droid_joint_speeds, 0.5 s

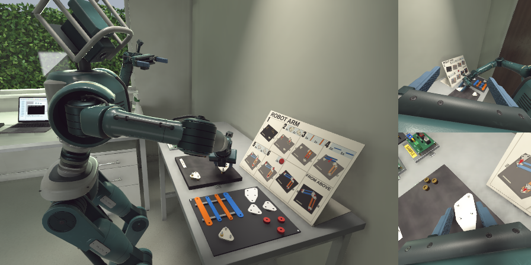R joints 87 35 -113 91 -88 25 -8, 543 -56 36, 32 56 -76, 88 -48 1, 54. L joints 5 57 56 132 -56 71 -15, 305 278 453, 59 -81 -7, -81 -58 -12, 110. Torso joints 373. Base. Camera 170 -864 523, 28 89 -36, 96 -29 2

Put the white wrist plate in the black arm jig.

[0.07, 0.06, 0.02, 0.07, 0.02, 0.06, 0.01, 0.51, 0.00, 0.00, 0.00, 0.00, 0.00, 0.00, 0.00, 0.00, 0.000, 0.000, 0.000, 0.000]
